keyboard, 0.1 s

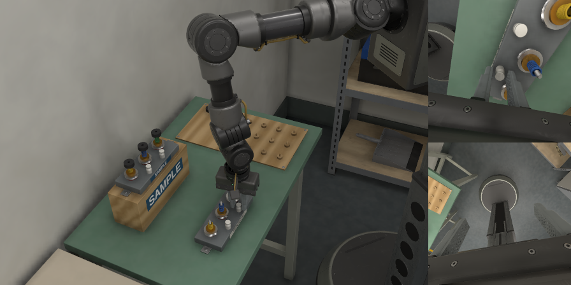R 556 647 1512, 0 100 0, 93 0 37, 110. L 13 1082 1020, 1 100 4, -95 0 33, 24. Base. Camera 1125, -3 64 77, 100 5 0

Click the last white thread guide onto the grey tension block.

L> f2
